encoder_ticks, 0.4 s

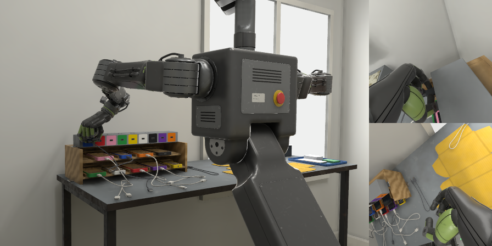R joints 108 79 -104 76 -54 78 -120, 471 -421 266, -3 91 -42, 55 -33 -77, 8, tips 17 31 107, 18 64 108, 7 43 74, -10 40 66, -22 39 59. L joints 96 15 -113 54 -108 98 -44, 630 246 153, 16 6 -99, 9 -99 -5, 4, tips 15 -33 107, 18 -58 110, 6 -46 62, -10 -43 56, -22 -42 50. Torso joints 422. Base. Camera -738 762 303, 81 -58 -5, -58 -81 1
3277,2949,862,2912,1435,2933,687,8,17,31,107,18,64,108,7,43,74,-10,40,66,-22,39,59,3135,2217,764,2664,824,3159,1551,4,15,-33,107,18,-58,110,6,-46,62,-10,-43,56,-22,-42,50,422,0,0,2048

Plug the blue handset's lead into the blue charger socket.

3275,2945,861,2908,1436,2932,686,8,17,30,106,18,64,108,6,43,75,-10,40,66,-21,39,59,3101,2129,772,2462,844,3179,1517,0,20,-55,91,25,-30,85,6,-45,62,-10,-43,56,-22,-42,50,422,0,0,2048
